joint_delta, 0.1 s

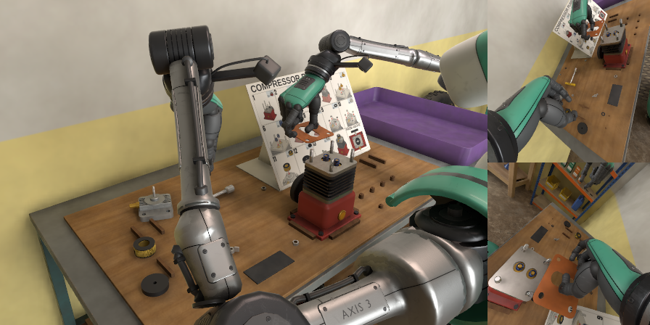R joints 117 30 -88 87 125 -68 -35, 501 37 215, 0 3 -100, -2 100 3, 18, tips 18 24 107, 17 69 108, 6 45 62, -10 43 56, -22 42 51. L joints 92 87 -41 110 113 -92 -11, 414 346 286, 0 0 -100, -75 66 0, 11, tips 15 -28 124, 15 -65 125, 7 -43 74, -10 -40 66, -21 -39 59. Torso joints 196. Base. Camera -67 670 578, 69 -57 -46, -63 -77 1

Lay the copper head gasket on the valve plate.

R501506500513498503507485t500507497i501494498m500500500r500499500l501500500 L500500500500500500500501t500501500i500500500m500500500r500500499l500500500 B500500500
